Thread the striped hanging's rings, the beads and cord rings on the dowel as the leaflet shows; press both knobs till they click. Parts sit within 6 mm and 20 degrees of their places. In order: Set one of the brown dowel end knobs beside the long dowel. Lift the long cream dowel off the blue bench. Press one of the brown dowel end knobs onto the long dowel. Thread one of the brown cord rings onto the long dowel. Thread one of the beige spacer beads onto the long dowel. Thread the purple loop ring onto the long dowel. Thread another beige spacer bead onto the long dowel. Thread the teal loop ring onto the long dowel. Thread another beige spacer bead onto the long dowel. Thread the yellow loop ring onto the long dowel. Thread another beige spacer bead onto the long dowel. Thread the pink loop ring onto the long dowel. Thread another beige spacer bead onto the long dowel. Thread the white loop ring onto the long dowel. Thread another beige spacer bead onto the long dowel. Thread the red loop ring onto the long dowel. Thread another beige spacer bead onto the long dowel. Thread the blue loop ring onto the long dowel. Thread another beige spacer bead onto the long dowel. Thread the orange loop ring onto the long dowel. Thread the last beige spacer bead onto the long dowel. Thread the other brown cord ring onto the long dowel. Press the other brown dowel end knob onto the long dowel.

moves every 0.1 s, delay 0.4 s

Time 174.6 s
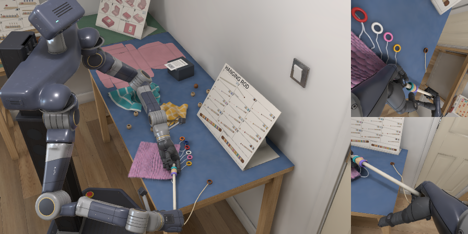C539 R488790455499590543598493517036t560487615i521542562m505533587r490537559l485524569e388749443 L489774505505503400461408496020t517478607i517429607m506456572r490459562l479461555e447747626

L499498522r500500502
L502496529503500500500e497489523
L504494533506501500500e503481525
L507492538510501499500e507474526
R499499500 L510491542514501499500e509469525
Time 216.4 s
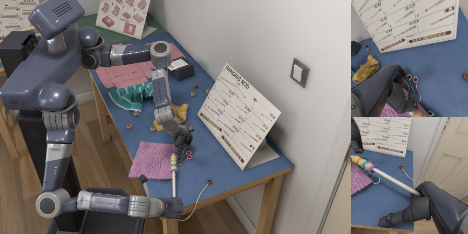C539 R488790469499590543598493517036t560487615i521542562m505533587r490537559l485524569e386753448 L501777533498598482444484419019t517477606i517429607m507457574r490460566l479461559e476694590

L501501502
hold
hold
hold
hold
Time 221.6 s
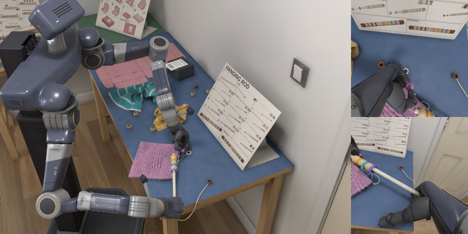C539 R488790470499590544598493517036t560487615i521542562m505533587r490537559l485524569e386752447 L496778533497569427453435440009t518471607i518437608m507456564r490458557l479459552e470704627

L491498500482497502500e479520522
L491499500481497502500e477522520
L491498499481498502500
L492498499483498502500
L492499499485498502500
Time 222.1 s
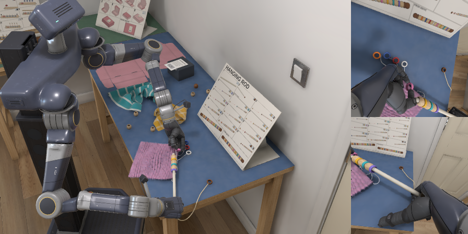C539 R488790470499590544598493517036t560487615i521542562m505533587r490537559l485524569e386752447 L492775532500540408458417464009t518471607i518437608m507456564r490458557l479459552e459715641

L494499499488499501500
L496499500492499501500
L498500500496499501500
L498500500
hold
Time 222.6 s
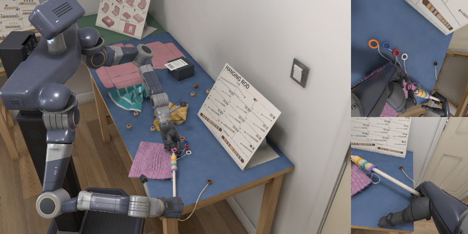C539 R488790470499590544598493517036t560487615i521542562m505533587r490537559l485524569e386753447 L488774531502511401461409489009t518471607i518437608m507456564r490458557l479459552e448725648

hold
hold
hold
hold
hold
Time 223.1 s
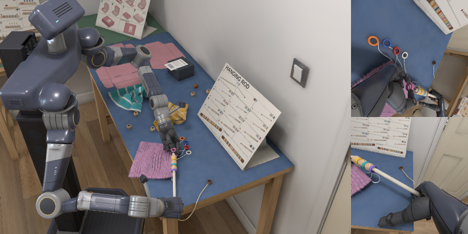C539 R488790470499590544598493517036t560487615i521542562m505533587r490537559l485524569e386753447 L488773531503507400462408492009t518471607i518437608m507456564r490458557l479459552e447726648

hold
L500498497496498499500
L500497494493496499500
L500498492495497500500
L499499491
L499500491e502508492
L499500490e502508491
L499501489e502508490
L499501489e502508489
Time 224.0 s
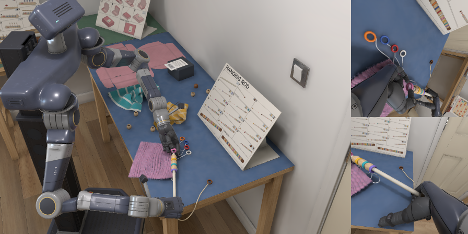C539 R488790470499590544598493517036t560487615i521542562m505533587r490537559l485524569e386753447 L489773528507500400461408497009t518471607i518437608m507456564r490458557l479459552e444732646

L499500488e503508489
L499500489e503508490
L499500493e502505493
L499500498500499500500e500502497
Le500500499
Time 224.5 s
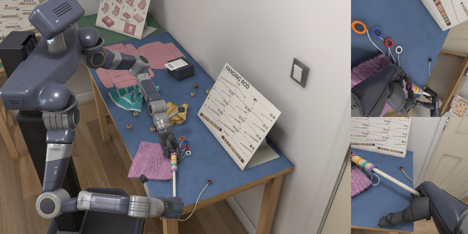C539 R488790470499590544598493517036t560487615i521542562m505533587r490537559l485524569e386752447 L489773522507501400461408497009t518471607i518437608m507456564r490458557l479459552e445737641

hold
L499499501
hold
hold
hold
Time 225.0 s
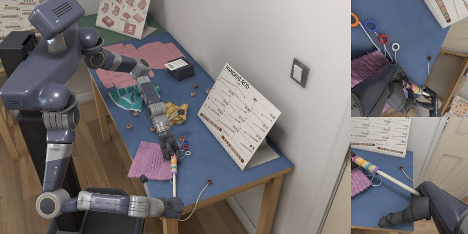C539 R488790470499590544598493517036t560487615i521542562m505533587r490537559l485524569e386752447 L489773519507501400461408497009t518471607i518437608m507456564r490458557l479459552e445738640

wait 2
Lt500498499i500503499m500500501r500500501l501501501
Lt500503500i500498499m500501506r500502503l500501501
Lt499506500i499493500m500500506r500501506l500501504
Lt499507501i499492500m500500506r500501504l500501504
Lt499504500m499500505r500500503
Lr500500502
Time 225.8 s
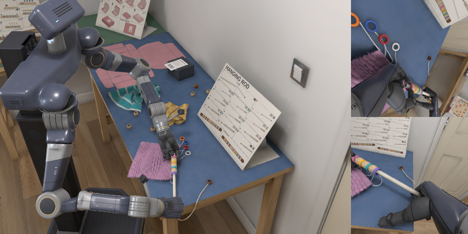C539 R488790470499590544598493517036t560487615i521542562m505533587r490537559l485524569e386752447 L489773519507501400461408497009t518471607i518437608m507456565r490458558l479459552e445738640

Ll500500502
Lm500500501r500500502
Lr500500502l500500502
L499499502
L499498510
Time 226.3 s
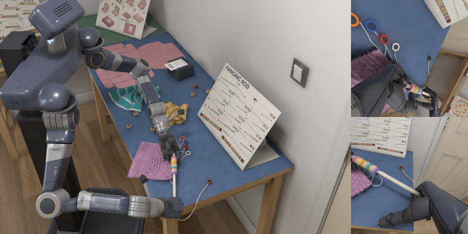C539 R488790470499590544598493517036t560487615i521542562m505533587r490537559l485524569e386752447 L489773519507501400461408497020t517477607i517428608m506457574r490460564l479460557e445738640

L499497520l500501501
L500489524503500500500
L501479523506500501500
L502467519511499502500e512470512
L503457515515498502500e521461506
L505456516516498502500e524453503
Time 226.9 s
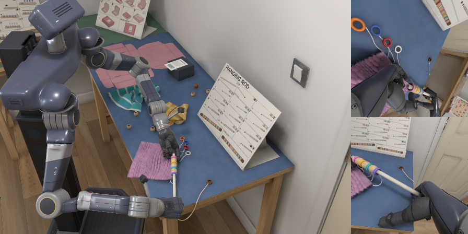C539 R488790470499590544598493517036t560487615i521542562m505533587r490537559l485524569e386752447 L489772525508501400462408496020t516477606i517428608m506457574r490460566l478461559e444734645

L506461521516499503500
L509472529515499503500
L512484537513499502500
R499499501 L515495544511499502500e489477515
L516500547511499502500e486481516
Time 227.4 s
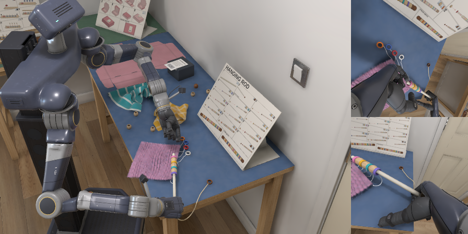C539 R488790470499590544598493517036t560487615i521542562m505533587r490537559l485524569e386753447 L491754535510525404466410473020t516477606i517428608m506457574r490460566l478461560e452712650

L517501548511499501500e485484515
L517501547511499501500e487486512
L517502547511498502500e490487508
L517502547511498502500e491486508
L517503548511499502500e492487506
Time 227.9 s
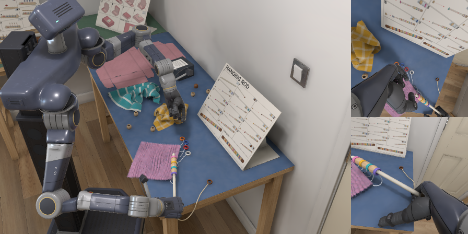C539 R488790470499590544598493517036t560487615i521542562m505533587r490537559l485524569e386752447 L498750558510548413471418452020t516477607i517428608m506457574r490460566l478461560e447699658

L517503548511499502500e494490504
L517501547511498501500e495489503
L516502547512498501500e499489500
L516502547512499502500e499490500
L517502547511499502500e502491498
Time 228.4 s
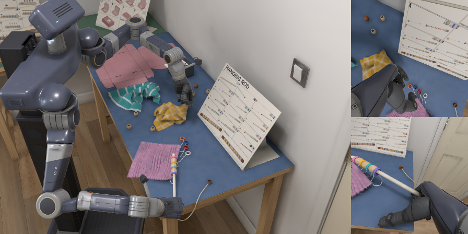C539 R488790470499590544598493517036t560487615i521542562m505533587r490537559l485524569e386752447 L508752585510565424475428435020t516477607i517428608m506457574r490460566l478461560e441692662

L517503546511498502500e502492498
L517502546511498501500e505492496
L516503546512499501500
L516502547512499502500
L517502547511498502500
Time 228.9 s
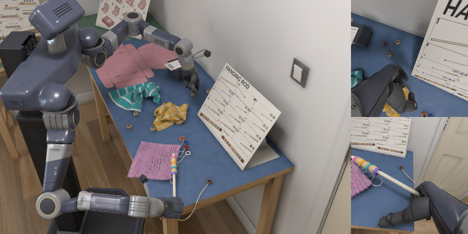C539 R488790470499590544598493517036t560487615i521542562m505533587r490537559l485524569e386752447 L517754611509579440480442421020t516477606i517428608m506457574r490460566l478461560e440687662

L517503546511498501500e511497492
L515507543512498501500
L514512538513499502500
L511524529514498502500
L508535521516498502500
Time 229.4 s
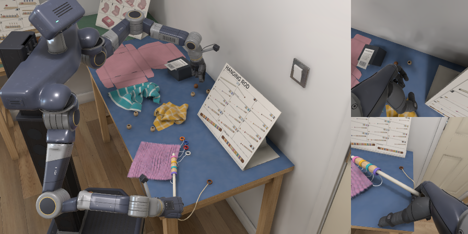C539 R488790470499590544598493517036t560487615i521542562m505533587r490537559l485524569e386753447 L526756638506590458484459410020t516477607i517428608m506457574r490460566l478461560e444686659

L506541513517498502500e522519480
L504542509516498502500e522520477
L503535506513498501500
L501524504509499501500
L500512502505500500500
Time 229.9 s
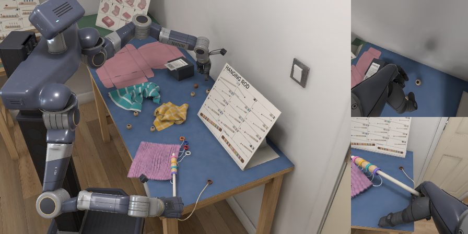C539 R488790470499590544598493517036t560487615i521542562m505533587r490537559l485524569e386752447 L532769656502598483488483402020t516477606i517428608m506457574r490460566l478461560e454692652

hold
hold
hold
hold
L499508498500499500500
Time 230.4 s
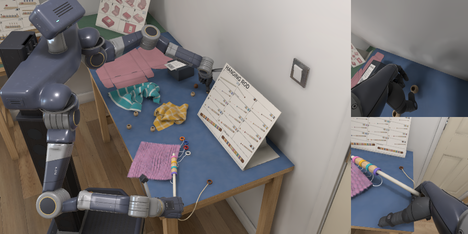C539 R488790470499590544598493517036t560487615i521542562m505533587r490537559l485524569e386752448 L533782660500600500490500400020t516477606i517428608m506457574r490460566l478461560e459699646

L499515498
L499515498
L499511499
L498507499
L498504500
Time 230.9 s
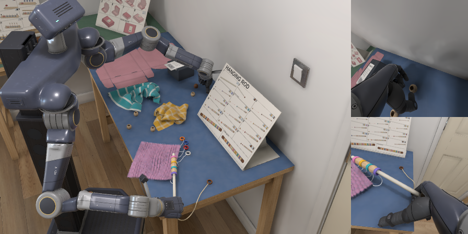C539 R488790470499590544598493517036t560487615i521542562m505533587r490537559l485524569e386752447 L533786659500600500491500400020t516477606i517428608m506457574r490460566l478461560e460701645

L499502500
hold
hold
hold
Lt500498500i500503500
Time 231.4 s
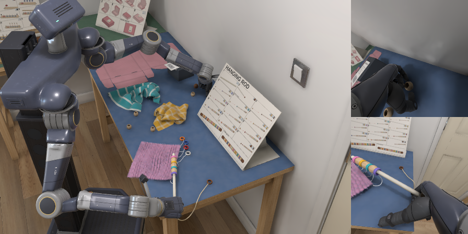C539 R488790470499590544598493517036t560487615i521542562m505533587r490537559l485524569e386752447 L533790659500600500491500400020t516477607i517428608m506457574r490460566l478461560e460704644

Lt501495500i501505500
Li501505500
Li501505500
Li500505500
Lt500499500i500505500
Li500501500
Lt500500499i501502499m500500499
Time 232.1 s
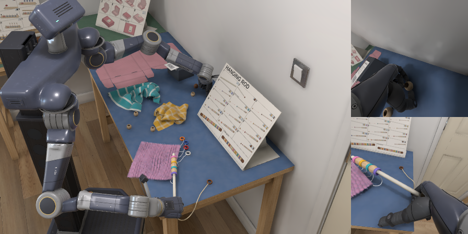C539 R488790470499590544598493517036t560487615i521542562m505533587r490537559l485524569e386752447 L533790659500600500491500400013t517473607i518434608m506457574r490460566l478461560e460704644

Lt500498499i501503498m500500497r500500497l501500497
hold
Lt500496499i500505499m500500497
Lm500500497r500500497l501499497
Lm500500497
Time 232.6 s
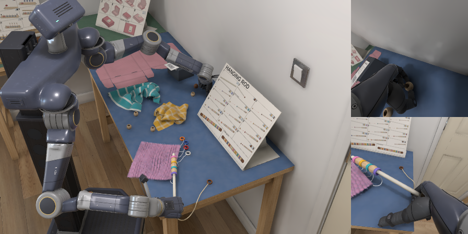C539 R488790470499590544598493517036t560487615i521542562m505533587r490537559l485524569e386752447 L533790659500600500491500400011t517472606i518437608m506457573r490460565l479461559e460704644

L499498500i501505498m500500497r499500497
R498497503 L498492500m500500497r499500497l500500498
R496495507 L497484499499500500500e499487504
R496495507 L490478498496500500500m500499498r500499498l500499498
R497497503 L481476495492500500500
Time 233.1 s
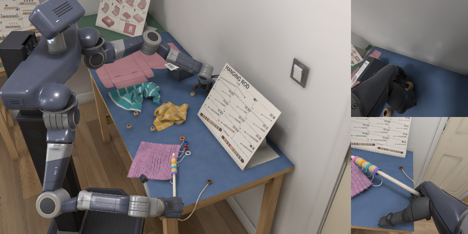C539 R488790470499590544598493517036t560487615i521542562m505533587r490537559l485524569e386752447 L533790659500600500491500400009t517471607i518437608m506457568r490460561l479460555e460704644

L472477492487500500500
L464480488484500500500
R499499500499499500500 L464484481482500500500m500500499r500499499l500499500e467488527
L469488473482501500500e471493521
R500499500500500499500 L476492464483501500500e481500513
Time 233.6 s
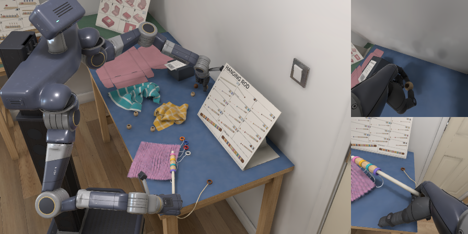C539 R487788472499590544598493517036t560487615i521542562m505533587r490537559l485524569e385753448 L526779656501599489491489401009t517471607i518437608m506456566r490459558l479459552e452695653

L482496456484500501500e489506507
L485499451484500501500e495509504
L486500450484500500500e497509502
L486499451485500499500
L486499452485500500500
